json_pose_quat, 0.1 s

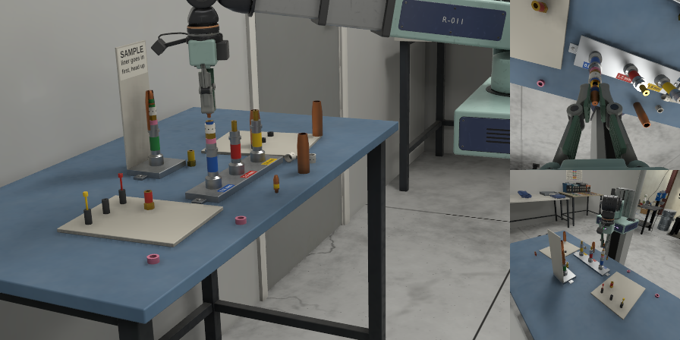R 609 367 1029, 0 0 -100, 34 -94 0, 11. Camera -205 1782 1388, 43 -85 -29, -90 -44 -5
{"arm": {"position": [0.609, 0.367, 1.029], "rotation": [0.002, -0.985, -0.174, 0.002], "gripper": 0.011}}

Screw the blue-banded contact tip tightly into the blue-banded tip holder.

{"arm": {"position": [0.609, 0.367, 1.023], "gripper": 0.000}}
